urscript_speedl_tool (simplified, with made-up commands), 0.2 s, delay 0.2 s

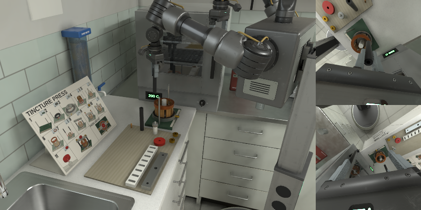R 270 265 1187, 0 100 0, -60 0 -80, 110. L -17 478 1275, 0 100 0, -45 0 89, 19. Base. Camera 1650, 0 46 89, 100 0 0

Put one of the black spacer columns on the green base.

right: speedl(in_tool([0.000, 0.000, 0.000, 0.00, 0.00, 0.00]), a=5)
right: rq_move(0)
left: speedl(in_tool([-0.164, 0.056, -0.048, 0.01, -0.01, -0.03]), a=5)
left: rq_move(254)
set_base([0.000, 0.000, 0.00])
